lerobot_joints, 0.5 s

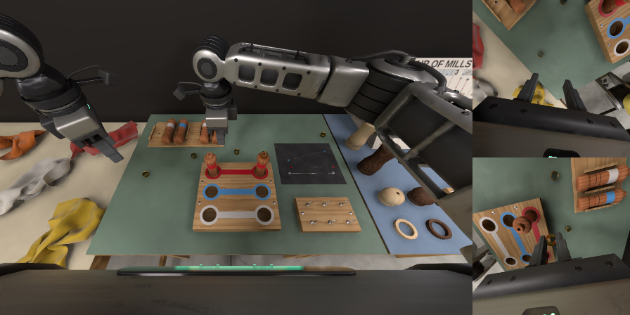R joints 82 6 -84 86 81 -94 -12, 422 44 146, 1 0 -100, 100 2 1, 19. L joints 54 69 -43 127 88 -108 2, 340 290 196, 0 0 -100, -76 -64 0, 50. Torso joints 473. Base. Head 0 55. Camera 112 0 486, 57 0 -82, 0 -100 0
{"right_j1.pos": 82.0, "right_j2.pos": 6.3, "right_j3.pos": -84.5, "right_j4.pos": 86.1, "right_j5.pos": 81.1, "right_j6.pos": -93.9, "right_j7.pos": -12.2, "right_grip.pos": 17, "left_j1.pos": 53.9, "left_j2.pos": 69.0, "left_j3.pos": -42.9, "left_j4.pos": 126.7, "left_j5.pos": 87.6, "left_j6.pos": -107.5, "left_j7.pos": 2.3, "left_grip.pos": 45, "t1.pos": 473.4, "forward.pos": 0.0, "left.pos": 0.0, "turn_left.pos": 0.0, "pan.pos": 0.0, "tilt.pos": 54.9}

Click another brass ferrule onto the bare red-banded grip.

{"right_j1.pos": 83.5, "right_j2.pos": 1.3, "right_j3.pos": -82.6, "right_j4.pos": 91.5, "right_j5.pos": 83.6, "right_j6.pos": -97.4, "right_j7.pos": -6.8, "right_grip.pos": 0, "left_j1.pos": 53.9, "left_j2.pos": 69.0, "left_j3.pos": -42.9, "left_j4.pos": 126.7, "left_j5.pos": 87.6, "left_j6.pos": -107.5, "left_j7.pos": 2.3, "left_grip.pos": 45, "t1.pos": 473.4, "forward.pos": 0.1, "left.pos": 0.0, "turn_left.pos": 0.0, "pan.pos": 0.0, "tilt.pos": 54.9}
